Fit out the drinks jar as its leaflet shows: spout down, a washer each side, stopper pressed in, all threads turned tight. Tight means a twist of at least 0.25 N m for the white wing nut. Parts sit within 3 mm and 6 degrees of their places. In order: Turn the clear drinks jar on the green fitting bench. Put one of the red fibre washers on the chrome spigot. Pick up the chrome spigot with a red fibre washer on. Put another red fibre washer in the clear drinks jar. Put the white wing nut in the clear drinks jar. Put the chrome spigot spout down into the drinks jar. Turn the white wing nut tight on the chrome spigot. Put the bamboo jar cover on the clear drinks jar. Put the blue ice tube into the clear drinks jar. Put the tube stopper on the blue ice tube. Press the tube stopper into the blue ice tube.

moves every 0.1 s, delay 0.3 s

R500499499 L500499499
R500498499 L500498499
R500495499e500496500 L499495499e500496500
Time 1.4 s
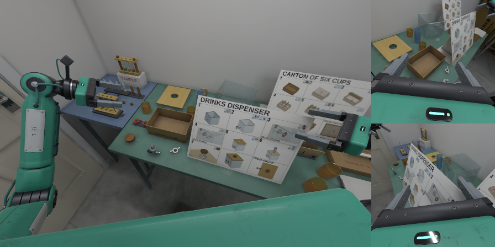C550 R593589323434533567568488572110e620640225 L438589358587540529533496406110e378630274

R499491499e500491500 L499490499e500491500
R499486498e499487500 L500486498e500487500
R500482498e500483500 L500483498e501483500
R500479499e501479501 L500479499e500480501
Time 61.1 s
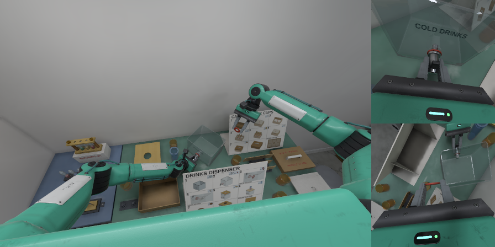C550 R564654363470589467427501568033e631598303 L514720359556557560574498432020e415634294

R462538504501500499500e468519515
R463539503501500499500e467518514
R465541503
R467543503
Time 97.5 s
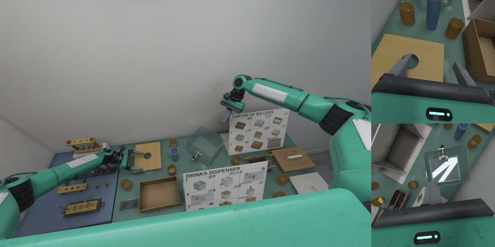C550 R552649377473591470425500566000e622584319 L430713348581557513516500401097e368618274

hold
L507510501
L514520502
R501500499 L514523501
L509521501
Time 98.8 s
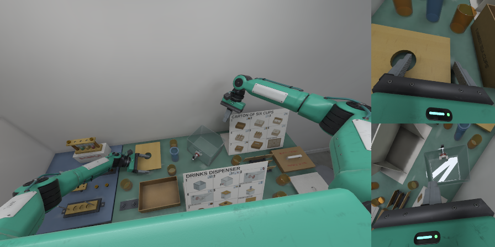C550 R552649377473591470425500566000e622584319 L436726349581557513516500401097e380629277

L499499499500500500460
L499497499500500500490
L500489499500499500490
L500480499500500500490
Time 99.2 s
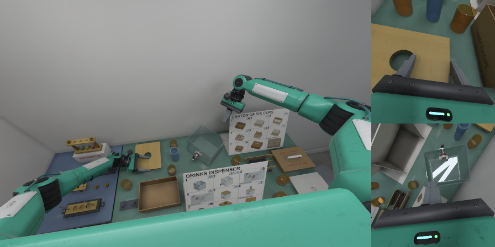C550 R552649377473591470425500566000e622584319 L436726349581557513516500401077e380629277

L500475499
L500475500
L500485499
L500494499
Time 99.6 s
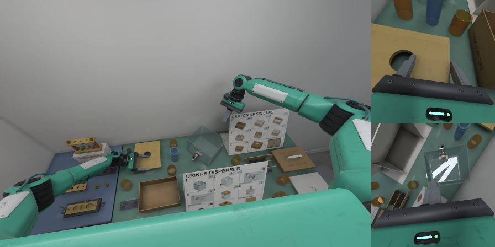C550 R552649377473591470425500566000e622584319 L436721349581558513516499401077e377626276

hold
hold
hold
hold
hold
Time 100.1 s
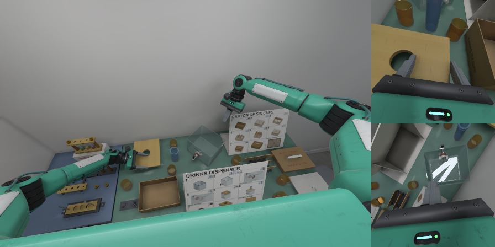C550 R552649377473591470425500566000e622584319 L436716349581557512516499401077e372622275

hold
L499498499
L499498499501500500500
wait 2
L499486494502497498500
L499472490504494495500e478489483
L505460491504492494500
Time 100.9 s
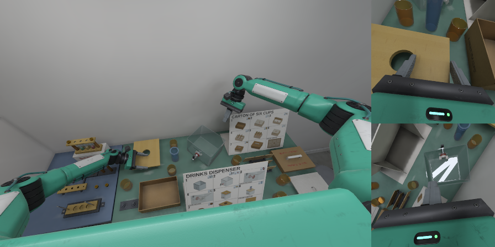C550 R552649377473591470425500566000e622584319 L436716349581557513516499401077e372622275

L515454495503490494500
L527457500502490496500
L536463503501490497500
L542469504501490498500
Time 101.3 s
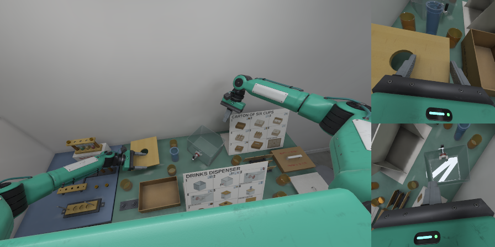C550 R552649377473591470425500566000e622584319 L437706346583552521524502403077e364617268

L544473503501491499500
L546477501501492499500
L547480500501493500500
L548482499501493500500
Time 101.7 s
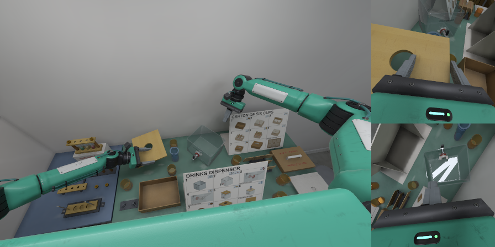C550 R552649377473591470425500566000e622584319 L451690348580548536540502408077e359613267

L549484500501493500500
L549487500500493501500e528497538
L549489501500492501500e533500536
L549493501500492501500e538505533
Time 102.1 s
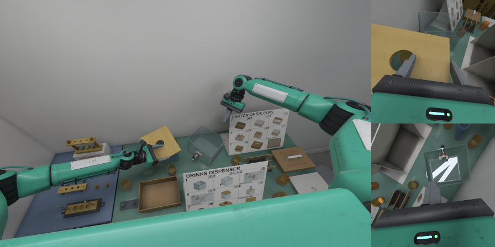C550 R552649377473591470425500566000e622584319 L472682348575548546551502414077e364609278

L550496502499492501500
L549500504497491501500
L547503505496491502500
L539506505496492503500
